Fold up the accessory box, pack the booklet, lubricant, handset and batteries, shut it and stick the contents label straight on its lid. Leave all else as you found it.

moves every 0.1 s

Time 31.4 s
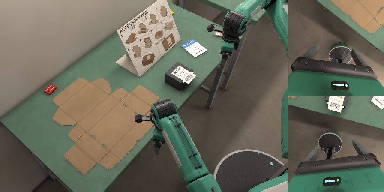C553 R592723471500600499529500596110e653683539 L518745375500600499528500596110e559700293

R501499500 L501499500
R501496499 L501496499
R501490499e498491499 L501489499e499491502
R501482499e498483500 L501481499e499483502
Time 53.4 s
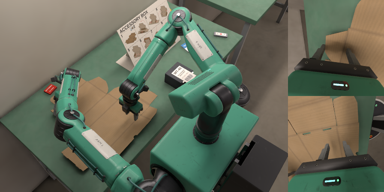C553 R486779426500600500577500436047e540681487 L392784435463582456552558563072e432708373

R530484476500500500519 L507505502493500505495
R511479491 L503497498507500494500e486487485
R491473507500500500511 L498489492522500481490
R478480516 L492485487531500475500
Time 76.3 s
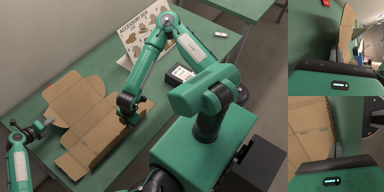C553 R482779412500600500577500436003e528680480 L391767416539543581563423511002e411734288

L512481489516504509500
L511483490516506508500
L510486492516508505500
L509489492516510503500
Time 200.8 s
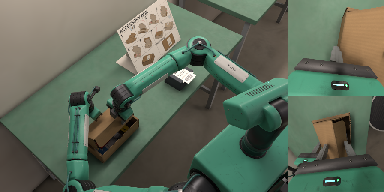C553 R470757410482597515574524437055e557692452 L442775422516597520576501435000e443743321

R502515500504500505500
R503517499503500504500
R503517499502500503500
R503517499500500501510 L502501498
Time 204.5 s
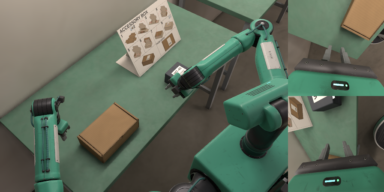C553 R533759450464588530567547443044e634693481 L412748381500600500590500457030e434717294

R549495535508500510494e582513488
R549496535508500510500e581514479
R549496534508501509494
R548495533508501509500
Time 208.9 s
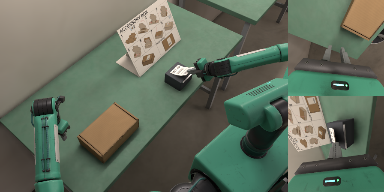C553 R559759485443567548551575457000e681703467 L412748381500600500590501457030e434717294

R496464500e496486501
R496462495e497486501
R485472484
R472485473501500500500
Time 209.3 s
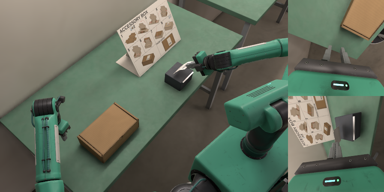C553 R554746481443566548551575457000e678698468 L413748381499600500590501457030e434718294

R462494467
R459499464501500501500
R459500464
R459499464e433493517
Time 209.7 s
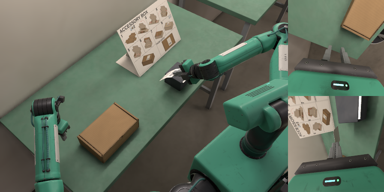C553 R536745467442566549550575458000e654695478 L412748381500600500590500457030e434718294

R459499464501500501500e430493512
R459499463501500502500e430493506
R460501464
R459499465
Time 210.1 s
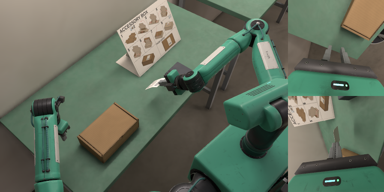C553 R517745451442565549549576458000e624692481 L412748381500600500590501457030e434717294

R459499464501499501500
R460499464e437500487
R460499464e439499483
R459498464500500501500e443501481
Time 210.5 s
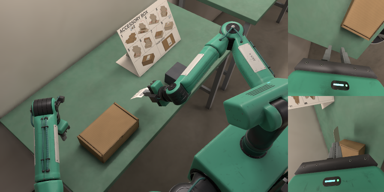C553 R499745436441564550549577459000e596692476 L412748381500600500590501457030e434717294

R460499465501500502500e446503477
R461499465
R461498465
R460499465
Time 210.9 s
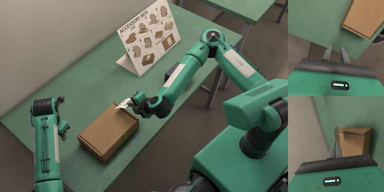C553 R481745421440563550548578460000e574693466 L412748381500600500590500457030e434717294

R460499464500499501500
R462500466501499502500
R471506474
R482513483
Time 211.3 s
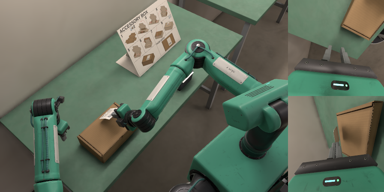C553 R465747408439561551547579461000e557696452 L412748381500600500590500457030e434717294

R494517491
R503519495
R508518495
R509517494
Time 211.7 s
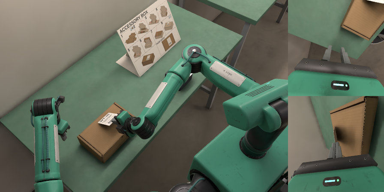C553 R466756406439561550547579461000e554700450 L412748381500600500590501457030e434717294

R509517494
R508517494
R507516496
R505514498
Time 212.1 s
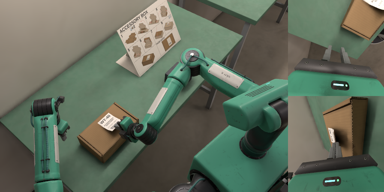C553 R469763404439561550547579461000e553705449 L412748381500600500590500457030e434717294

R504513499
R503512499
R502507499
hold
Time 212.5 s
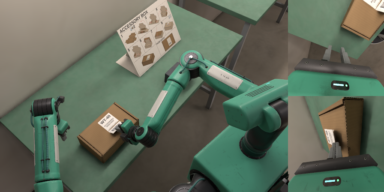C553 R469767403439561550547579461000e553708449 L412748381500600500590500457030e434717294

R502500500
hold
hold
R502500499500501499510
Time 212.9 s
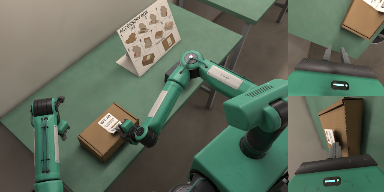C553 R469767403439561551547579461000e553708449 L412748381500600500590501457030e434717294

R503501499500501499512
R503501498500500500500
R505500497
R512497491
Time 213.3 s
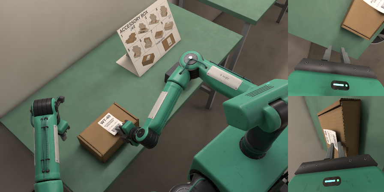C553 R470768402439561551547579461012e553708448 L412748381500600500590500457030e434717294

R518493486
R515480489499500499500
R506471496497500496515
R495481505491500489500
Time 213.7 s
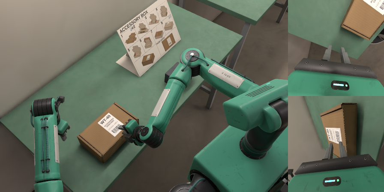C553 R474760398442566548551576458027e553705449 L412748381500600500590501457030e434717294

R488497511484500481521
R484505515480501477500
R484506514480500476513
R485506513481500476500
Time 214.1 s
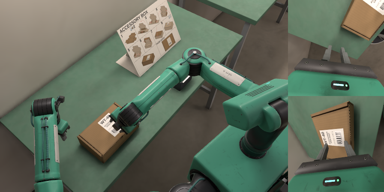C553 R467762405470592526570540441054e555706451 L412748381500600500590500457030e434717294

R486505512480500477512
R487506511481500479500
R489509510485500482500
R494515506491499489500
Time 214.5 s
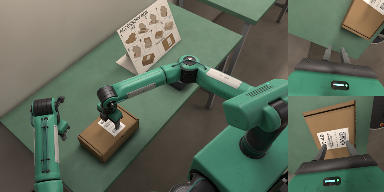C553 R461766409499600501577502436066e549711444 L412748381500600500590501457030e434717294

R499520502
R502518501
R502511500
R502506500
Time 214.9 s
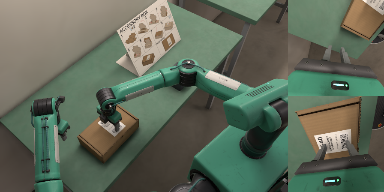C553 R461772410499600500577501436066e549715443 L412748381499600500590501457030e434717294

hold
hold
hold
hold
R502485500
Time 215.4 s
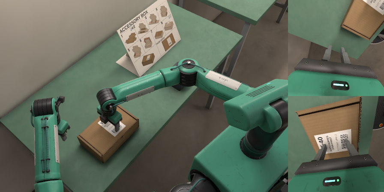C553 R461772410498600501577502436066e549715443 L412748381500600500590501457030e434717294

R504465500
R509453501
R515453503
R521456507
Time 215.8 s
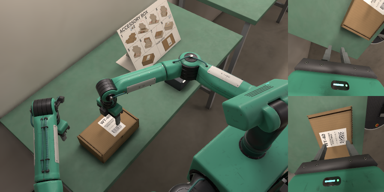C553 R464756410499600500577501436066e551706446 L412748381500600500590500457030e434717294

R524457508
R525460508
R523463507
R515477504
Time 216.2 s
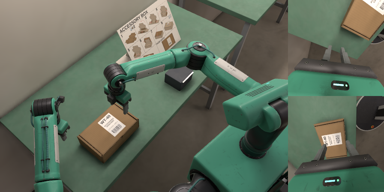C553 R473740414499600500577501436066e557697453 L412748381500600500590500457030e434717294

R507490502
L501499500
hold
R502499500
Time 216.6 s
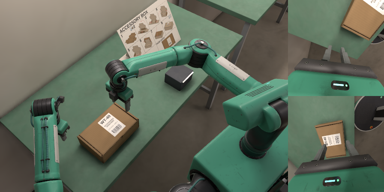C553 R475736414499600500577501436066e558696454 L412748381500600500590500457030e434717294

hold
hold
hold
R502499500
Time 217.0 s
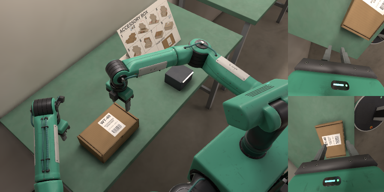C553 R475736414499600500577500436066e558696454 L412748381500600500590501457030e434717294

hold
hold
R502499500
hold
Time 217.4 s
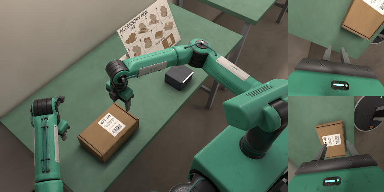C553 R475736414499600500577500436066e558696454 L412748381500600500590500457030e434717294

done
